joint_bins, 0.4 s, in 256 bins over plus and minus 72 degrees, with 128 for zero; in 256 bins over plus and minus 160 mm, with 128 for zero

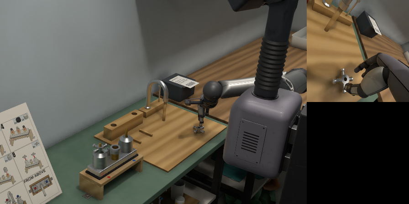R joints 124 102 36 128 -146 -82 98, 365 -390 58, 0 0 -100, 50 -87 0, 19, tips 13 17 105, 13 61 106, 5 36 63, -8 34 55. Torso joints 772. Base. Camera -210 1127 928, 41 -79 -45, -87 -49 7

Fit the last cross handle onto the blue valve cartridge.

126 121 119 124 124 134 138 59 128 128 128 128 128 128 128 128 128 128 128 128 128 128 128 128
